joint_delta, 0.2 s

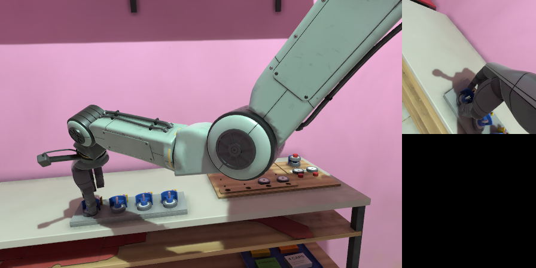R joints 34 31 66 -22 -66 34, 629 -432 44, -3 -3 -100, 42 -91 1, 28, tips 19 24 149, 19 89 151, 8 52 87, -13 49 78. Torso joints 646. Base. Camera 385 254 378, -9 -97 -23, -99 10 -4

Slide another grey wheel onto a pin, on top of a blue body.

R500500508501493497501t500499500i500500500m500500502r500500501 B500500500
